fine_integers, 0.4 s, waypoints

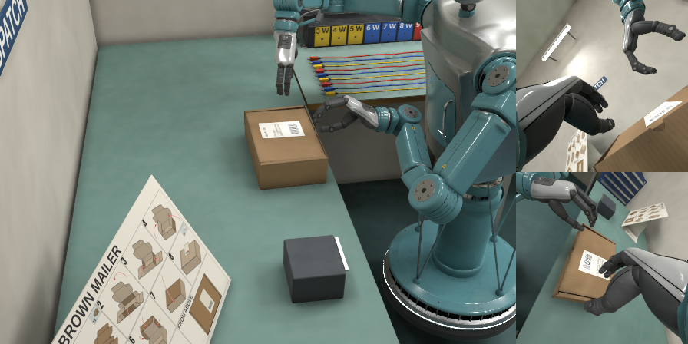R 567 -96 930, -5 -13 -99, 35 93 -13, 63, tips 15 8 125, 21 86 126, 4 86 125. L 508 74 900, 91 2 -42, -42 -1 -91, 25, tips 15 -27 124, 21 -67 125, 4 -67 126. Base. Camera 844 1412 1753, -10 -80 -59, -99 13 -1
56739,-9647,93018,-5506,-30622,2069,6347,1487,751,12456,2120,8570,12552,446,8625,12548,50756,7385,90050,-15367,14971,-9595,2527,1493,-2661,12434,2097,-6679,12512,379,-6696,12560,0,0,0

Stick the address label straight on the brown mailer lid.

57210,-12715,93788,-5498,-30600,2125,6308,1495,760,12459,2131,8572,12605,452,8604,12556,50760,7396,90030,-15374,14967,-9590,2530,1479,-2658,12429,2095,-6686,12510,376,-6690,12563,0,1,0
